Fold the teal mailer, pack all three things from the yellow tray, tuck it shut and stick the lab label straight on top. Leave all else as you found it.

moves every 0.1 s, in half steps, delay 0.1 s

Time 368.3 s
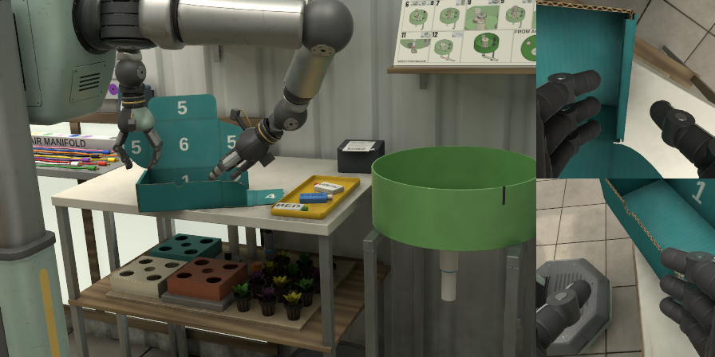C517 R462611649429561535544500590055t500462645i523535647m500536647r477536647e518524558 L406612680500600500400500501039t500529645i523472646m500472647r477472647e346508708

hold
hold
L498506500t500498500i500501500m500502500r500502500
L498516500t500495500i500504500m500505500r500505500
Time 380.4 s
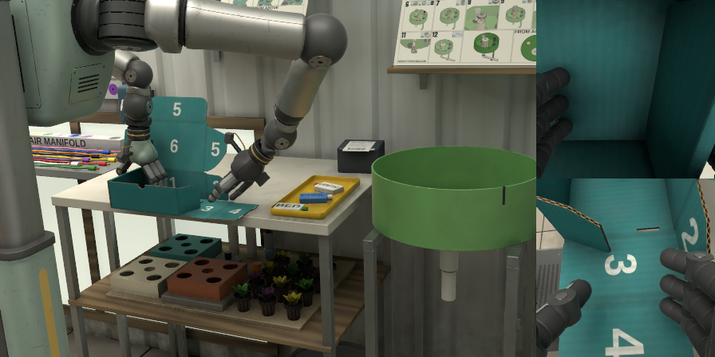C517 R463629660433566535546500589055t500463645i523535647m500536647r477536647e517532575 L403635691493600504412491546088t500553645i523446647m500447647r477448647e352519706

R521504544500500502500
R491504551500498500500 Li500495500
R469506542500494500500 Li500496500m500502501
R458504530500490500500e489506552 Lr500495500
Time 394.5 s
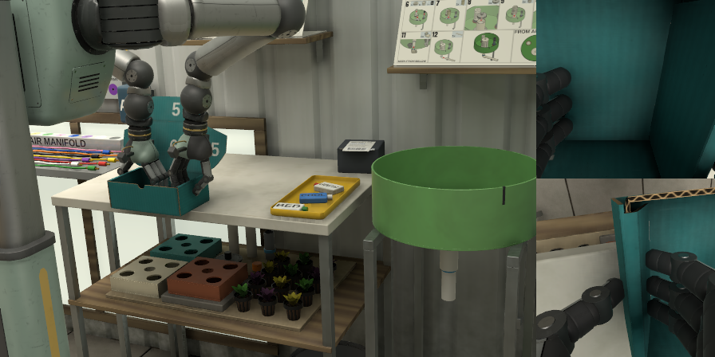C517 R440627668488599506412486546014t500492643i523523646m500523646r477524646e500521624 L404635690493600504412492546086t500553645i523450647m500449647r477448647e352519706

R495504503496500491500t500516492m500492498r500493498 Li500499501
R495508503493500489500t500517491i500493498r500492498
R495508503496500491500t500518491i500492498m500492498 Lm500499501
R497508503499500496500t500519490
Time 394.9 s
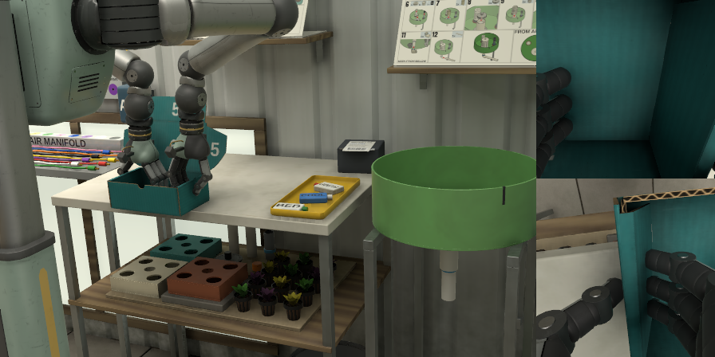C517 R440627668494600503412493546013t500491643i523522646m500523646r477523645e497520628 L404635690493600504412492546086t500553645i523450647m500449647r477448647e352519706

R498506500501500504500m500492498r500492498
R498502500504500507500t500520489i500492498m500491498 Li500498500m500499500
R498500500504500507500t500521488i500491498r500491498
R498498500504500507500
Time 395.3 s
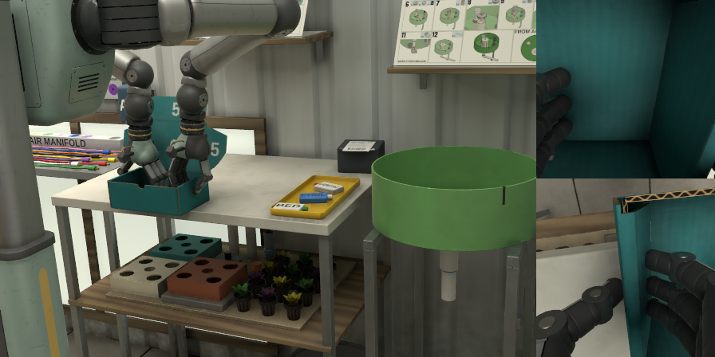C517 R440627668491599505412489546013t500492643i523522646m500523646r477523645e498521626 L404635690493600503412492546087t500553645i523449647m500449646r477448646e352519706

Rt500522487i500490497m500490497r500490497 Li500498501r500502501
Lm500499501
Rt500523487i500488497m500488497r500488497 Li500498501
Rt500524486
Rt500524485i500487496m500487496r500487496
Li500498501r500503501
R495502503497500495500
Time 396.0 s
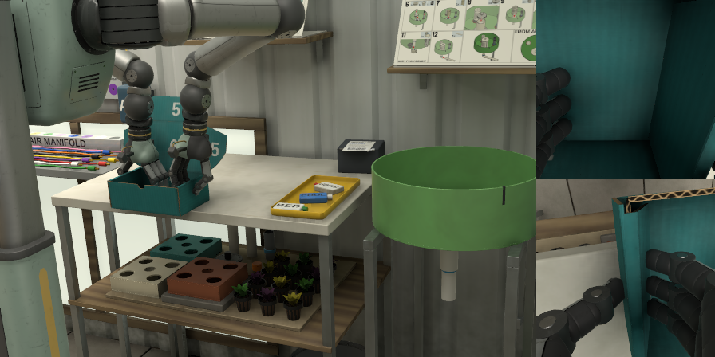C517 R440627668488599506412487546013t500492643i523522646m500523646r477523646e500521624 L404635690493600504412492546087t500553645i523449646m500448646r477448646e352519706

R495504503496500491500 Li500497501
R495508503495500489500 Lr500503501
R495508503496500491500
R497508503497500497500
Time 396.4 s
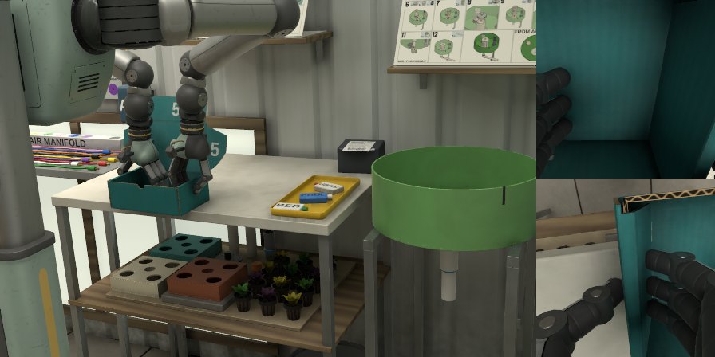C517 R440627668494600504412493546013t500492643i523522645m500522646r477522645e497521628 L404635690493600504412492546087t500553645i523449647m500448647r477448647e352519706

R499506502501500504500i500489497r500489497 Lr500504501
R498502500504500507500
R498498500504500507500
R498498500504500507500
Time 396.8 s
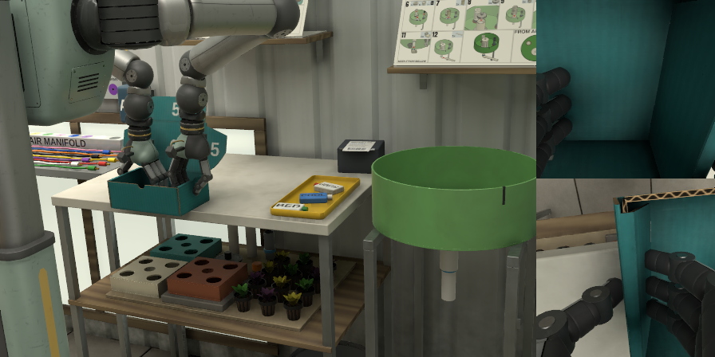C517 R440627668490599505412489546013t500492643i523522646m500522646r477522645e499521625 L404635690493600504412492546087t500553645i523449647m500449647r477448647e352519706

Li500496501r500504501
hold
Li500496500
hold
Lr500505500
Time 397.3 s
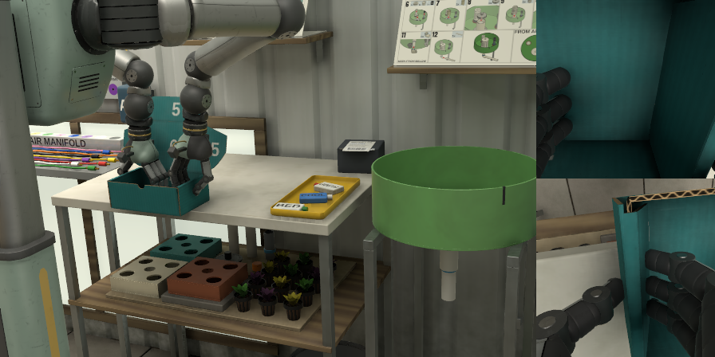C517 R440627668488599506412487546012t500492643i523522646m500522646r477522646e500522624 L404635690493600504412492546087t500553645i523449647m500449647r477448647e352519706

hold
R495500503497500495500e484494520 Li500495500
R493504504496500491500e474494531
R493508504495500489500e474496531
Lr500503501
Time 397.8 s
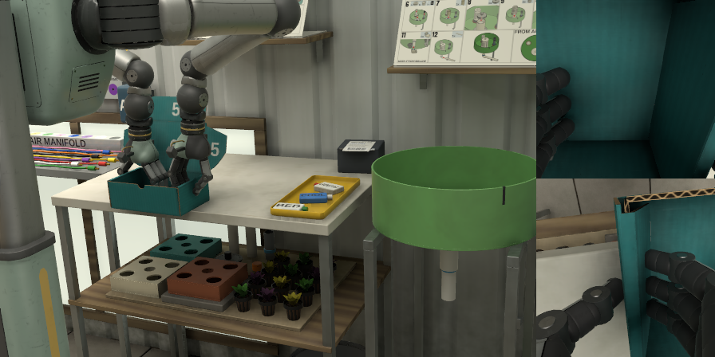C517 R440627668492600504412491546012t500492643i523522646m500522646r477522645e498520626 L404635690493600504412492546087t500553645i523449646m500448646r477450646e352519706

hold
R497506503500500502500
R498502500504500507500 Lr500502501
R498498500504502509500
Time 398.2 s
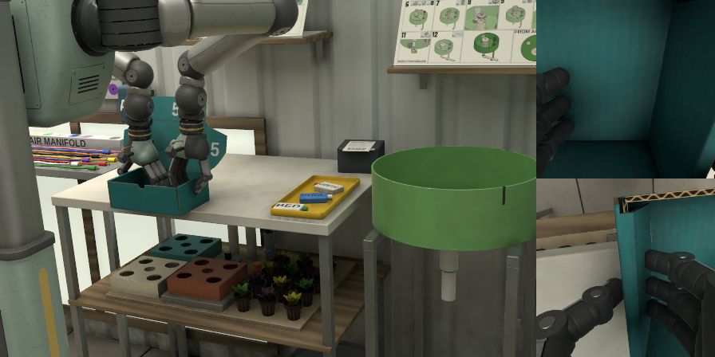C517 R440627668492600505412491546012t500492643i523522645m500522646r477522645e497520628 L404635690493600504412492546087t500553645i523449646m500448646r477450646e352519706

R496498501504500507500
R496496501
R497496503500500502500 Lr500501501
Li500495501
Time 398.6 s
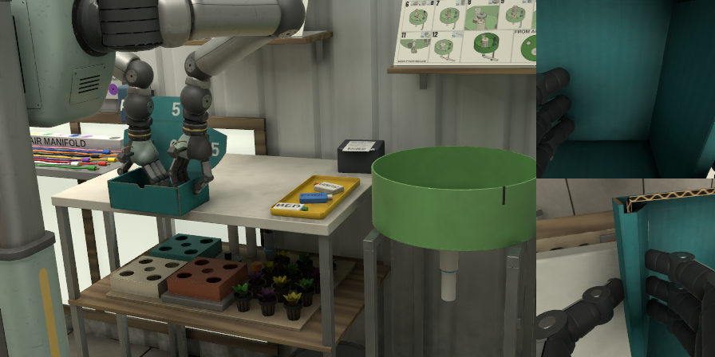C517 R440627668488599507412486546012t500492643i523522646m500522646r477522646e500521624 L404635690493600504412492546087t500553645i523449646m500448646r477450647e352519706

hold
Lm500500501r500501501
R494496501500500502500t500521489i500491498m500491498r500491498 L490518500t500503500i500492500m500497501r500498501
R494496501503500505500t500516492i500494499m500494499r500494499 L488516501t500506500i500487500m500492501r500493501
R494496501507500513500t500513494i500496499m500495499r500495499 L486514503t500510500i500483499m500488500r500488500
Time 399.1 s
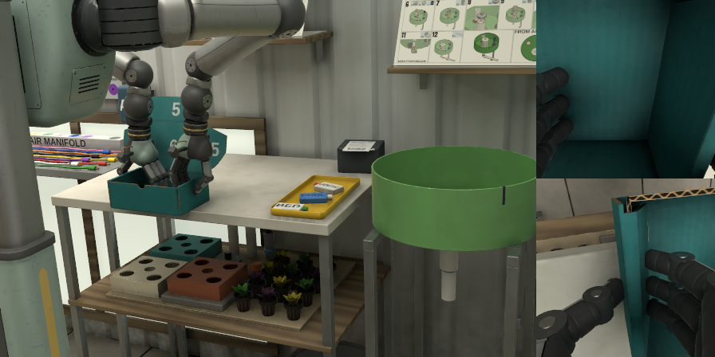C517 R440627668487599507413485546013t500492643i523522646m500522646r477523646e501521623 L403635691493600504412492546090t500554645i523447647m500447647r477448647e352519706

R496496501511500520500t500510495i500497499m500497499r500497499 L488512501t500511500i500479497m500484499r500484499
R496496501514500525500t500508496i500498499m500498499r500498499 L492506500t500510500i500477496m500482498r500483498
R494496501515500531500t500507497i500499500m500499499r500499499 L492498500t500511500i500483497m500483498r500478497
R496494501515500531500t500506498i500500501r500499500 L490480500t500509500i500496500m500483496r500487498
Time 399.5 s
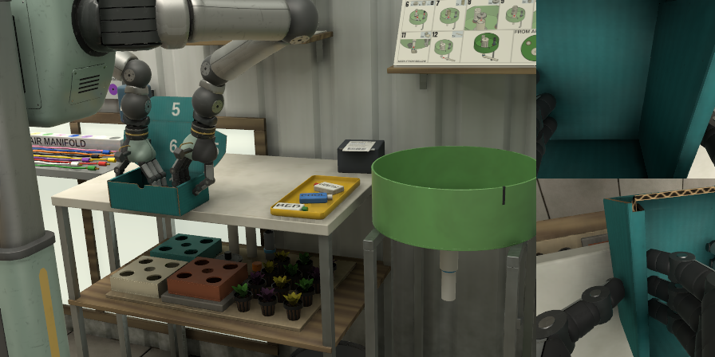C517 R440627668472595515416469544014t500491643i523523646m500523646r477523646e507524614 L401634692492600504412490546117t500566645i523424644m500432647r477431646e351518707

R500496498515500529500i500499500 L488452503i500504502m500486495r500498500e500462500
R499498496514500524500i500497499r500497499 L488430503500500498500t500505500i500506503m500498500r500504502e477446505
R499500496510500516500m500496500r500496499 L488418503496502493500m500506503
R499500496507500511500 L495422495493502489500i500502501r500502501
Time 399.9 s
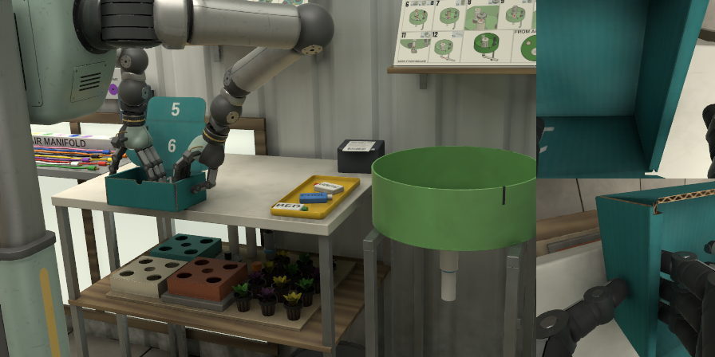C517 R440626668454585524424448540014t500493643i523525647m500525647r477525647e513528598 L399621692492600504412491546126t500575645i523425646m500420645r477425646e345508708

Rt500503499m500496499 L512432479493500487500m500506502
Rm500497499r500497499 L533450464495500489500r500501500
Ri500497499 L556476456497500495500
Rt500502499 L566500458e570504484
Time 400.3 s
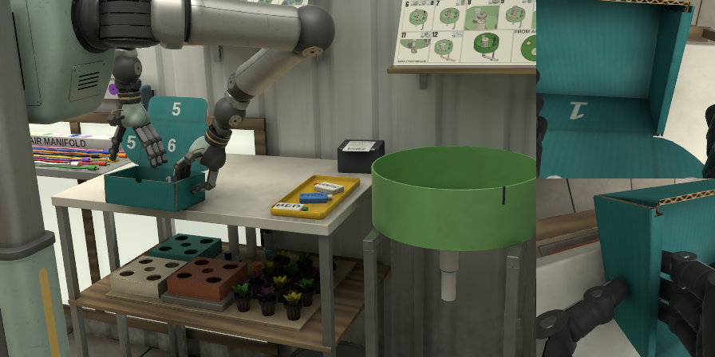C517 R440626669452584526426446539014t500493643i523524647m500525647r477525647e514529597 L404610687500600501412499547126t500576645i523426647m500426647r477426647e341503708

Ri500498499 L562520465
L542538476
L518558488
Rt500504499i500497499 L501570496
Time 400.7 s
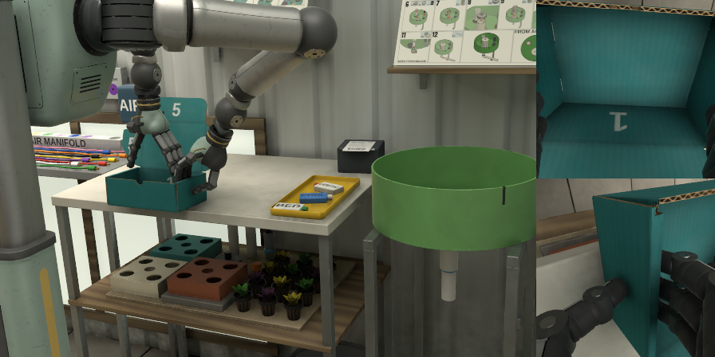C517 R441626668452584526426446539014t500492643i523524647m500524647r477524646e514529596 L416616681499600500412499547126t500576645i523427647m500427647r477427647e355507705

L499570496
L503562497
L505550495
L507542494e519524492
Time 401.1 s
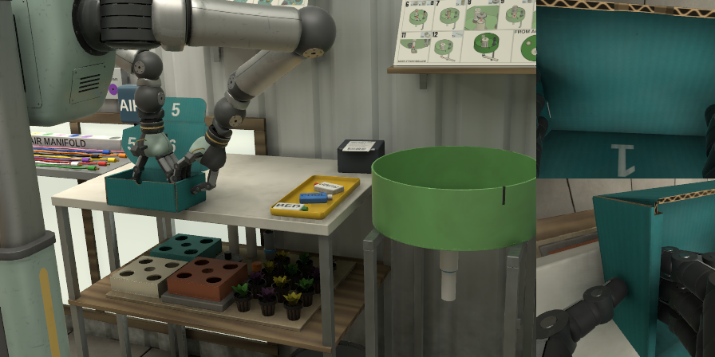C517 R440626669452584526426446539014t500492644i523524647m500524647r477524646e514529596 L417630680499600500411500547126t500576645i523426647m500427647r477426647e359517704

Rt500503498 L503532495e517518492
R494496501t500504498i500499500m500499500r500499500 L503524495
Rt500504498m500499500 L501518496i500498499m500497499r500497499
R494494501500500502500t500505498 L501514496i500497499
